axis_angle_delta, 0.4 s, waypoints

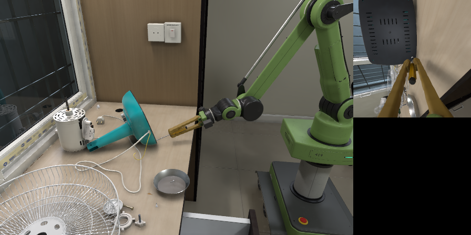R 337 -785 50, 29 -89 -36, -35 25 -90, 8. Camera 1252 -644 606, -88 -12 -46, -13 99 0

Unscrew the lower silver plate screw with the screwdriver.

position: 0.3 -0.1 0.2; rotation: -0.29 0.88 0.36 46.0; gripper: 0.0
